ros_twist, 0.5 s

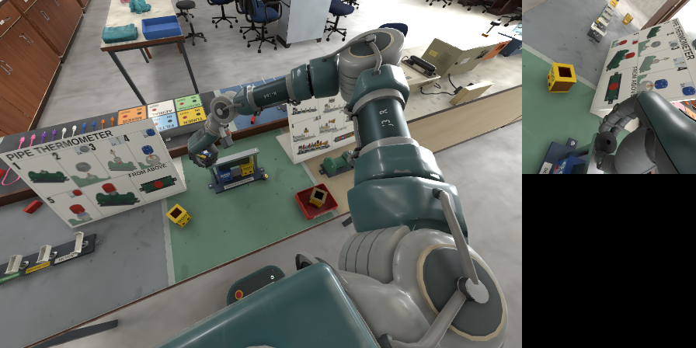R 526 -7 166, 1 0 -100, 19 98 0, 21, tips 14 26 124, 24 62 125, 6 64 125, -10 43 56, -22 41 51. Base. Head -24 57. Camera 118 -31 656, 49 -22 -84, -41 -91 0

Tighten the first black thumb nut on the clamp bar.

twist: {linear: {x: 0.000, y: -0.001, z: 0.001}, angular: {x: 0.00, y: 0.01, z: 0.55}}
gripper: {position: 0.026}
thumb: {thumb_x: -0.007, thumb_y: -0.029, thumb_z: 0.005}
index: {index_x: 0.003, index_y: 0.018, index_z: 0.004}
middle: {middle_x: 0.002, middle_y: 0.019, middle_z: 0.007}
ring: {ring_x: 0.000, ring_y: 0.000, ring_z: 0.000}
little: {little_x: 0.000, little_y: 0.000, little_z: 0.000}
cmd_vel: {linear: {x: 0.000, y: 0.000}, angular: {z: 0.000}}
head: {pan: 0.00, tilt: 0.00}
